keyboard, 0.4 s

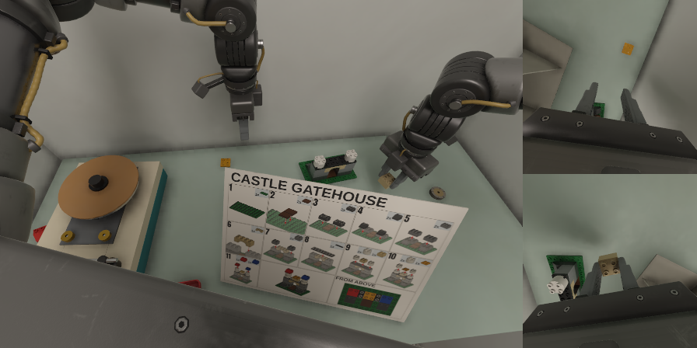R 336 525 350, 0 100 0, 46 0 -89, 30. L -44 431 440, 0 100 0, -11 0 99, 42. Base. Camera 625, 0 82 57, 100 0 0

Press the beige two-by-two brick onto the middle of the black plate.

R> a72 r26 w47 e9 x30
